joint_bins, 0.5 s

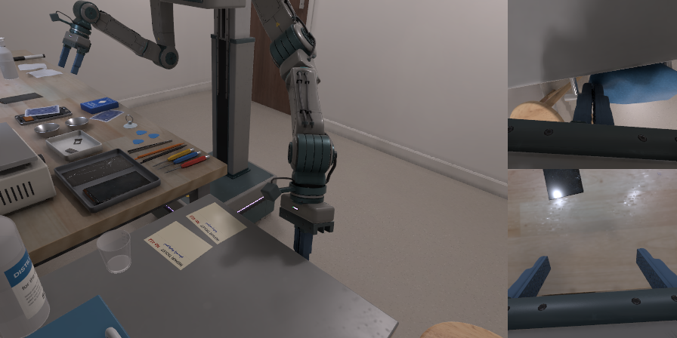R joints -3 1 128 1 -95 0, 483 -240 819, 50 0 -87, 0 -100 0, 110. L joints 23 50 32 48 -52 -62, 488 854 677, 27 25 -93, -28 -90 -32, 2. Torso joints 722. Camera 895 1081 1149, -64 -57 -51, -69 72 5

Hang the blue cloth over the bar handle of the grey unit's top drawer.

128 128 127 128 128 128 255 80 139 143 225 174 110 7 128
